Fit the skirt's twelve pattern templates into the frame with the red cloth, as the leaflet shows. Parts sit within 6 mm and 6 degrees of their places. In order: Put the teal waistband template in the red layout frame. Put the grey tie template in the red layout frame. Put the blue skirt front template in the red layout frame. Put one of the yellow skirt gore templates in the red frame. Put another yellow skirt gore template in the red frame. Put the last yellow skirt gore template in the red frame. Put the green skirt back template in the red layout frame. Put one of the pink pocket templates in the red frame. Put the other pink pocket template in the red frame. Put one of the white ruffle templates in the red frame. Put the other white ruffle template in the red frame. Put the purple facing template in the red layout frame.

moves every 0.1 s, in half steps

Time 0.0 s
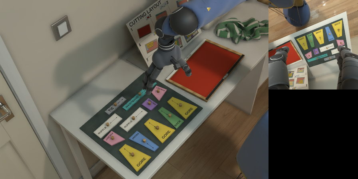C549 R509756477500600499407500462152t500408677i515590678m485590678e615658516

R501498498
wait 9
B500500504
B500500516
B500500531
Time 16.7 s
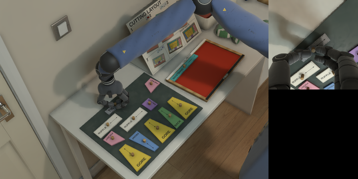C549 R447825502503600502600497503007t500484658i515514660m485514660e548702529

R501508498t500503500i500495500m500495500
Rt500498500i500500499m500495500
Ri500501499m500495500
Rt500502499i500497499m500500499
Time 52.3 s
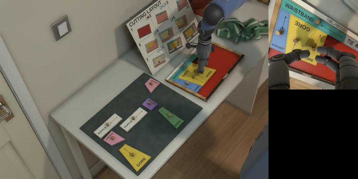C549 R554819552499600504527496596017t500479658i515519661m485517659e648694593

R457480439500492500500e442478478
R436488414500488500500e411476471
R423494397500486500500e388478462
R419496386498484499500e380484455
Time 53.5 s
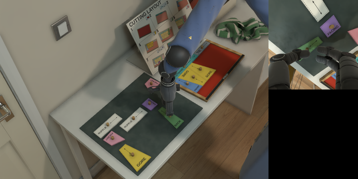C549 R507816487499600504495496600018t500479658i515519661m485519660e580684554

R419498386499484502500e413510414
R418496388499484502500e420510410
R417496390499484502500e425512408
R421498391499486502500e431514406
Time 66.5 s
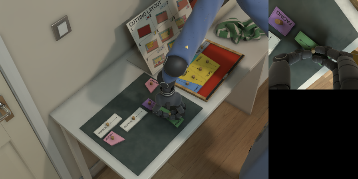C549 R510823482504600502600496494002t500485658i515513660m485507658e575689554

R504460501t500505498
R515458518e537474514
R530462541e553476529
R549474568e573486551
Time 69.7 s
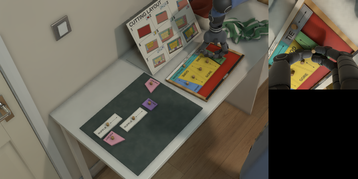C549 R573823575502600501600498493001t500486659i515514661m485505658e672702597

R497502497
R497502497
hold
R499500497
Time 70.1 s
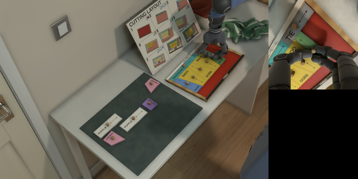C549 R572824575502600501600498493001t500486659i515514661m485505658e671702597

hold
hold
hold
Re505516508
Re507532515
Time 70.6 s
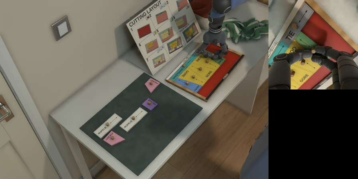C549 R572824575502600501600498493001t500486659i515514661m485505658e671703598

Re506536517
Re507536515
Rt500503498i500495498e505534515
R499500497t500501500i500499500
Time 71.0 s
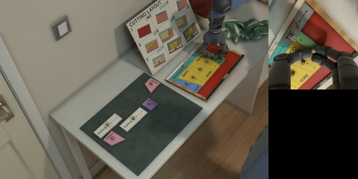C549 R572824575502600500600498493001t500486659i515514661m485505658e672710601

Rt500499500i500501500m500501500
R501500498t500497500i500503500m500503500
R501498498t500495500i500504500m500505500
R501490498t500493500i500506499m500510500
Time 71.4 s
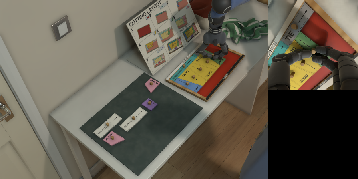C549 R572825575502600501600498493006t500483659i515516661m485508658e672711601

R499480497t500496500i500503499m500511501
R499472497m500508502
R495468492m500505502
R485468482500498500500e488480491
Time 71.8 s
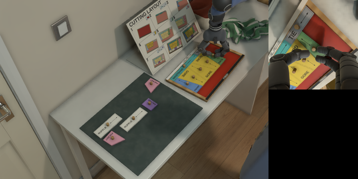C549 R572820575502600500600498493017t500479659i515520660m485518660e673709600

R466472466500494500500e463474490
R438482443500490500500e426472492
R416490422500488500500e395472489
R406496409500486500500e380474483
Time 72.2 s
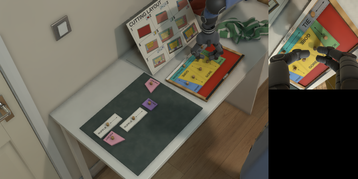C549 R560816563502600501600498500018t500479659i515520660m485519660e657701598

R403496406500484500500e376476477
R403496406500482500500e374480472
R400498403499482502500e374484466
R400498403499484502500e379490463
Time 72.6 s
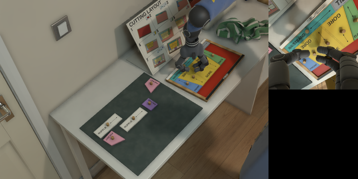C549 R539816543503600502599497512018t500479659i515520660m485519660e629695590

R400498403499484502500e378492454
R399496405499484502500e382494450
R399496405499484502500e386498445
R399498405499484502500e388500439
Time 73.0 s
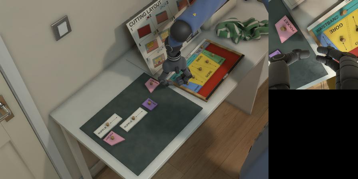C549 R517816523503600502597497524018t500479659i515520660m485519660e601693578

R399498405499484502500e393502432
R401498405499484502500
R399498405501482503500
R401496405501482503500
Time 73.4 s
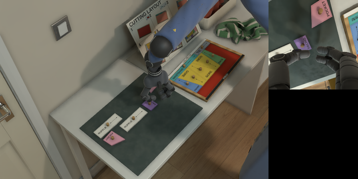C549 R495816502503600502593497536018t500479659i515520660m485519660e578693561

R399496405499484502500e408506410
R399498405499484502500
R399498405501484503500
R401498405501484503500
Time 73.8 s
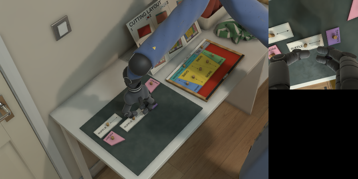C549 R474816481503600503588496547018t500479659i515520660m485519660e558694539

R407498412501484503500
R415500419501486503500
R426502430499488502500e449518408
R438506443499490502500e456528428
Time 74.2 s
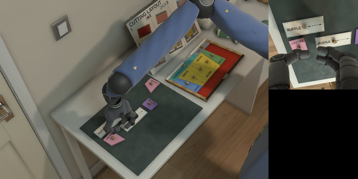C549 R455817463503600503582496556018t500479659i515520660m485519660e545698516

R452510456501492503500e463534450
R468514471
R479512482501498503500
R491510490499498502500e487522495
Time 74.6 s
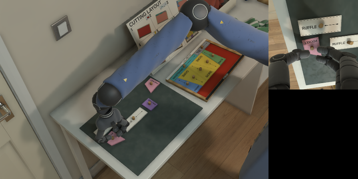C549 R447820456502600504580496560018t500479659i515520660m485519660e539703507

R497506497e491522507
Re495516509
hold
hold
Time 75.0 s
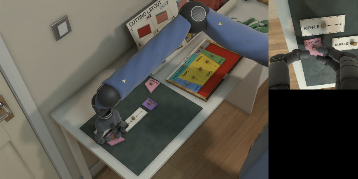C549 R446821456502600503580496560018t500479659i515520660m485519660e538706508

R503496499
hold
hold
R504498501
hold
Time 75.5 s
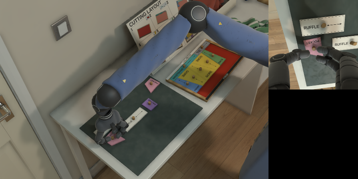C549 R447821456502600503580497560018t500479659i515520660m485519660e538705508

R504496500
hold
hold
R502510501t500506500i500495500m500495500
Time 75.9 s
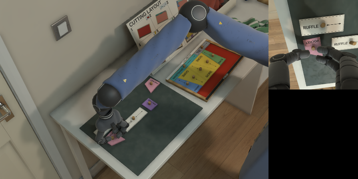C549 R447821456502600503580497560018t500479659i515520660m485519660e538705509

R500520500
R501522498t500505500i500495500m500495500
R503516499t500504500i500495500m500495500
R503508499t500503500i500495500m500495500
